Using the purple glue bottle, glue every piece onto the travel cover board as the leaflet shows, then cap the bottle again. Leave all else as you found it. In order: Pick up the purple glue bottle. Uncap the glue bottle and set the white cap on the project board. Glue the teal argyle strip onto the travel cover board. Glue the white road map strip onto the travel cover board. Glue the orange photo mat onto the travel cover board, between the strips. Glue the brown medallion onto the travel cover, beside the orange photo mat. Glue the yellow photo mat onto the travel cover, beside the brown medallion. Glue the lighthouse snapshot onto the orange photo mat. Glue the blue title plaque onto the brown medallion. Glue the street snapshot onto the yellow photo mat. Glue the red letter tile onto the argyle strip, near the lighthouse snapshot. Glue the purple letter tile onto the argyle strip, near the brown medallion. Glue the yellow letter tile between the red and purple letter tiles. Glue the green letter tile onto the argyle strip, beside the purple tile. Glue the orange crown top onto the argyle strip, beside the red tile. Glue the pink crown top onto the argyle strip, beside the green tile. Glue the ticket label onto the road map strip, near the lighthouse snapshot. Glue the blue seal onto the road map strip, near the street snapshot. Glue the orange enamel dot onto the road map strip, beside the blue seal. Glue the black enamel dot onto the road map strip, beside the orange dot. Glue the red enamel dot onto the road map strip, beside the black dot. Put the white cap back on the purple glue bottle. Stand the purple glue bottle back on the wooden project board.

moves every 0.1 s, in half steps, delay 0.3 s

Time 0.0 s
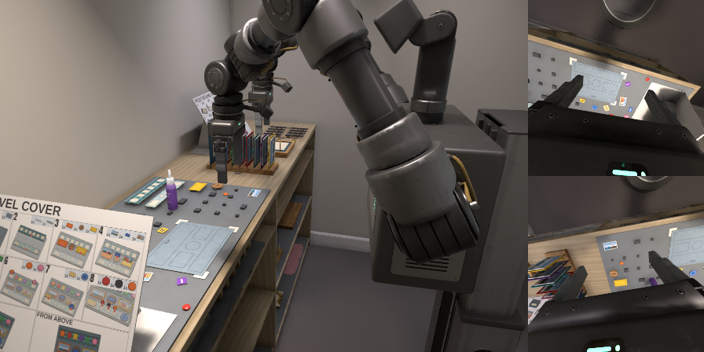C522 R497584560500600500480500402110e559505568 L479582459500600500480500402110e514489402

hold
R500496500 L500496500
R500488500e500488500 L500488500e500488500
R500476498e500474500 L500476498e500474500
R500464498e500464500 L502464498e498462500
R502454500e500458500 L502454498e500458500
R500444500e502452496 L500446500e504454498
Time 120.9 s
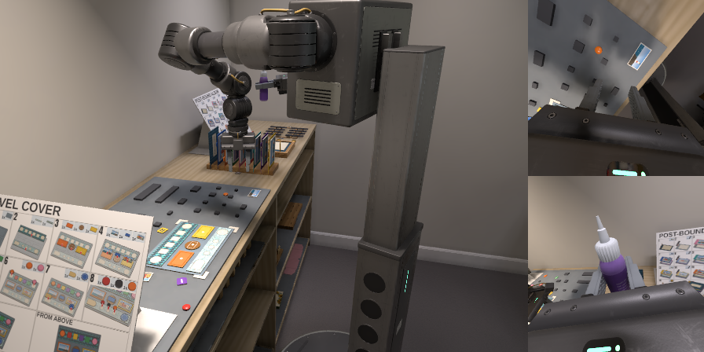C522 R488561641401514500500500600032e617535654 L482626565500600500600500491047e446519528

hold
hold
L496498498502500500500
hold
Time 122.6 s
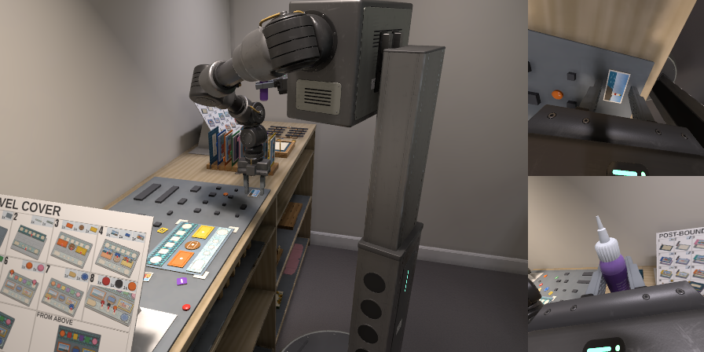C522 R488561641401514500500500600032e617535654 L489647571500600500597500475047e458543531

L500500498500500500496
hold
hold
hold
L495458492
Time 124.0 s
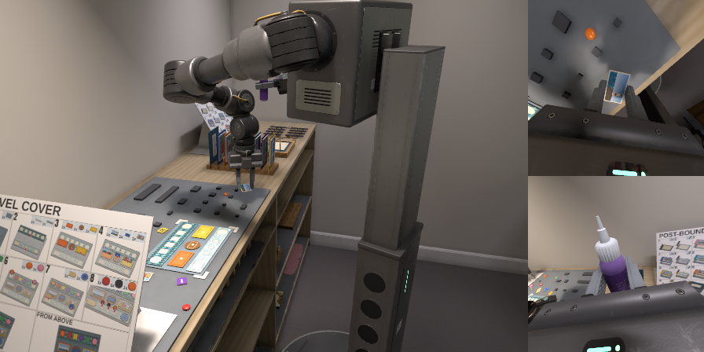C522 R488561641401514500500500600032e617535654 L479635550499600501593500537033e438541510

L462502404500420500500e462504402
L460500404500420500500
L460500406500420500500
L460500406498420500500
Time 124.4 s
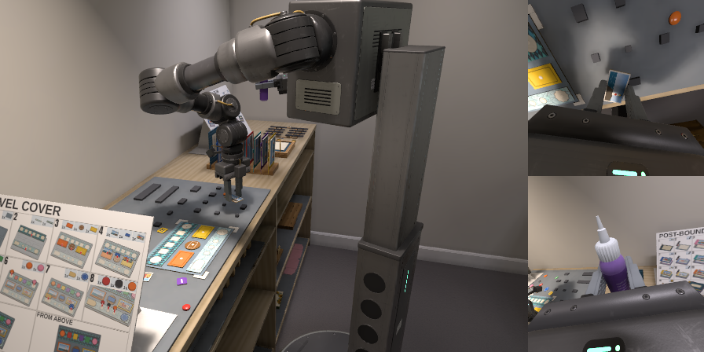C522 R488561641401514500500500600032e617535654 L471635530500600500556500583033e428542490

L462500404498420500500
L462500406500418500500
L460500406500418500500
L460500404500420500500e507480378
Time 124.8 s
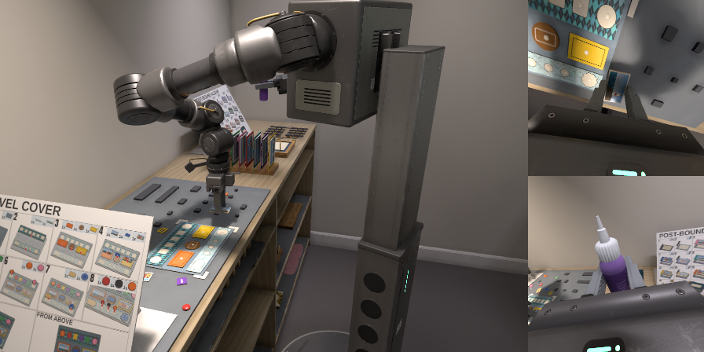C522 R488561641401514500500500600032e617535654 L462635509499600500500500600033e424542466

L460500404500420500500e515476379
L462500404500420500500e520470381
L462500406500420500500
L465504413500424500500
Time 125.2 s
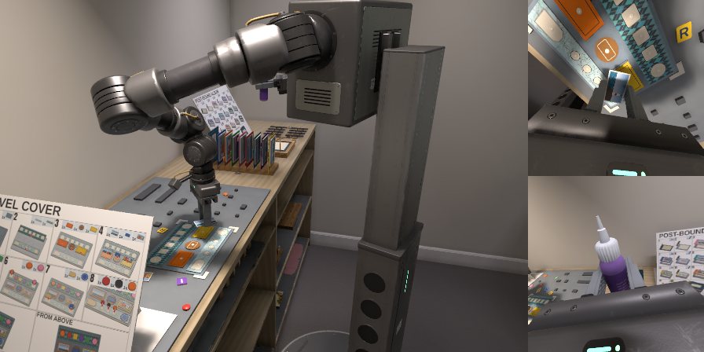C522 R488561641401514500500500600032e617535654 L454635489500600500443500582033e425538440

L472522429500440500500
L478536452500462500500
L488528475500480500500
hold
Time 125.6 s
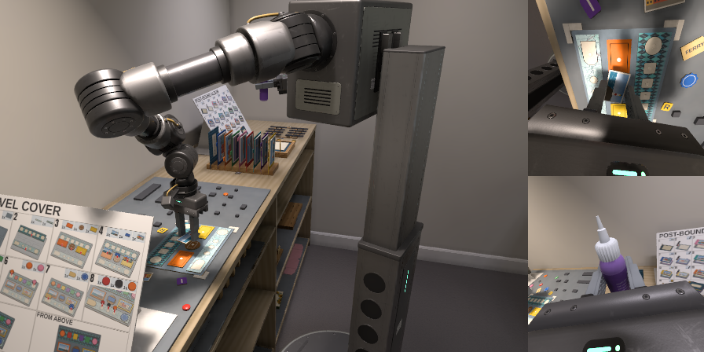C522 R488561641401514500500500600032e617535654 L446636470500600499407500538033e431534419

L500500502
hold
hold
hold
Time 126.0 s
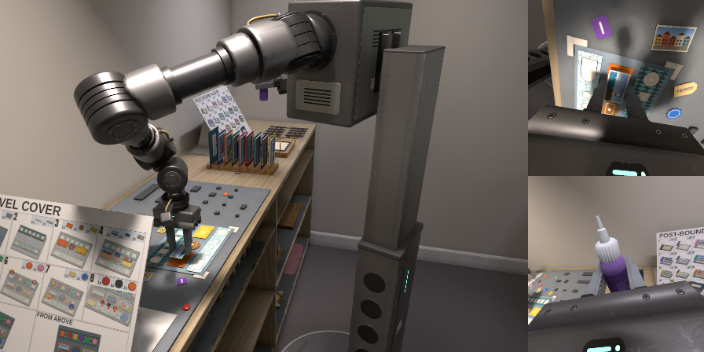C522 R488561641401514500500500600032e617535654 L444640465500600500403500526033e433534416

hold
L500500502
hold
hold
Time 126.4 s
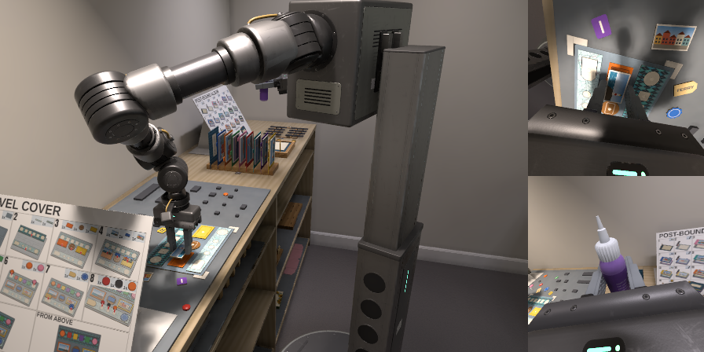C522 R488561641401514500500500600032e617535654 L444640465500600500403500526033e433534416

hold
hold
L498514500
L498526500500498500500
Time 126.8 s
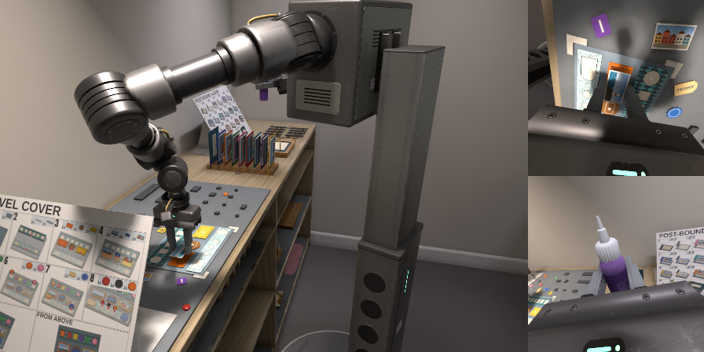C522 R488561641401514500500500600032e617535654 L444640466500600500403500526033e433534417

L500526500
L500518500502500502500
L500510498
L500504500500500500510
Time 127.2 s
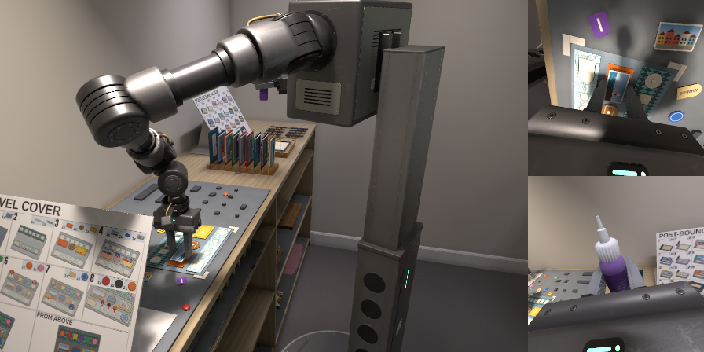C522 R488561641401514500500500600032e617535654 L443645466500600500403500525033e433537418

L500500500500500500507
hold
hold
hold
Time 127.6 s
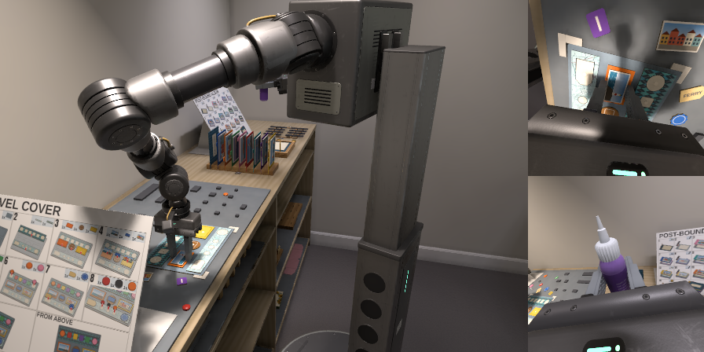C522 R488561641401514500500500600032e617535654 L444646466500600500403500525043e433538418

hold
L491458493500496500500
L481420484500488500500
L466434471500460500500
L453472458500432500497
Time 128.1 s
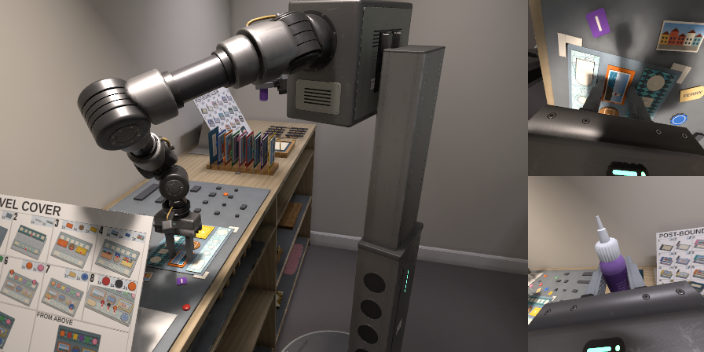C522 R488561641401514500500500600032e617535654 L444645465500600500403500525040e433536416

L440492447500418498500e517472465
L433498444500416500500
L431498444500416500497
L433498442500416500495
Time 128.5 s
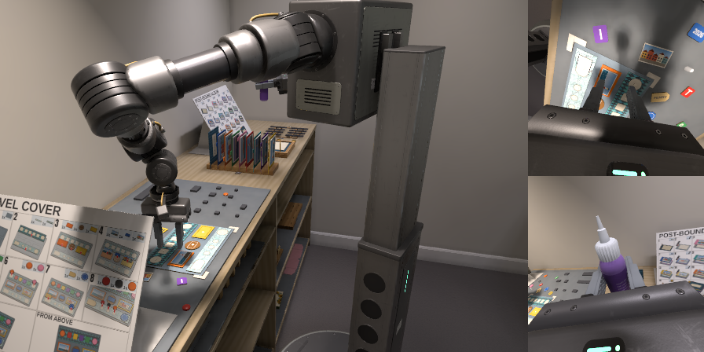C522 R489561641401514500500500600032e617535654 L435634459500600500401500489038e436527408

L435500444500416500500
L435500444500418500500
L433500444500418500500
L436500448498424500500
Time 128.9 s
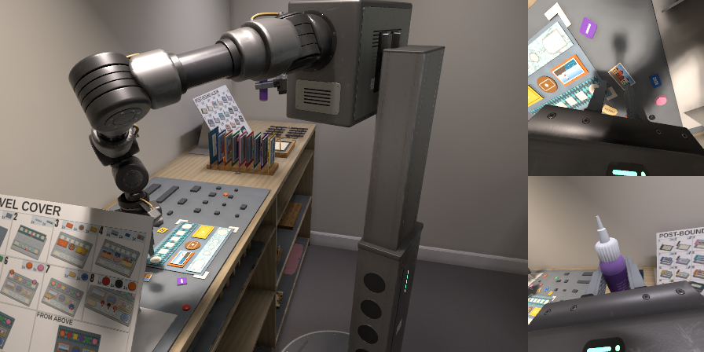C522 R488561641401514500500500600032e617535654 L419634445500600500431500427032e440525403

L461500466498452502500
L487498489500482502500
L500498498
hold
